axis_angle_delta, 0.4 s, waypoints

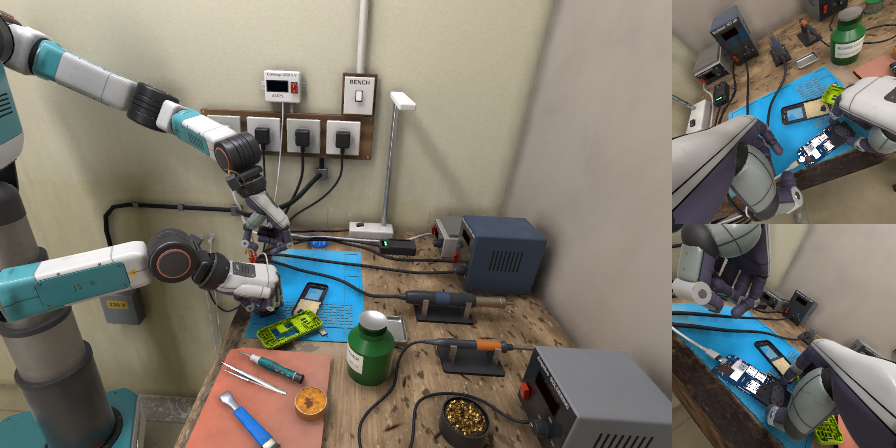R 510 -324 25, 27 13 -95, 96 -14 25, 14, tips 16 21 122, 15 67 123, 7 33 70, -8 29 64, -17 31 57. L 520 -213 76, -34 -9 -94, -92 23 31, 10, tips 17 -27 104, 18 -69 105, 6 -36 86, -8 -32 78, -18 -32 70. Camera 410 -900 482, 34 83 -43, 93 -36 4

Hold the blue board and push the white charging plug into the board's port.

right position: 0.1 -0.1 -0.4; rotation: 0.16 0.99 0.00 11.8; gripper: 0.0; thumb: 0.4 3.7 -1.5; index: 0.8 -4.0 -1.6; middle: 0.0 0.0 0.0; ring: 0.0 0.0 -0.1; little: 0.1 0.0 0.1
left position: -0.1 -0.1 0.0; rotation: -0.22 0.85 -0.47 0.1; gripper: 1.0; thumb: 0.0 0.0 0.0; index: 0.0 0.0 0.0; middle: 0.0 0.0 0.0; ring: 0.0 0.1 -0.1; little: 0.0 0.0 0.1
